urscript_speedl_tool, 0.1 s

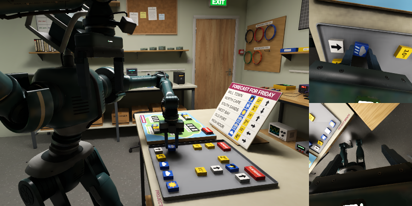R -117 67 455, 0 100 0, -40 0 -92, 110. L 72 401 868, 1 100 0, 100 -1 4, 35. Base. Camera 433, 0 22 98, 100 2 0

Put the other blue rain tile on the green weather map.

speedl(in_tool([0.000, 0.000, 0.000, 0.00, 0.00, 0.00]), a=5) # right
rq_move(0) # right
speedl(in_tool([0.030, -0.004, -0.104, 0.00, 0.00, 0.00]), a=5) # left
rq_move(193) # left
set_base([0.000, 0.000, 0.00])
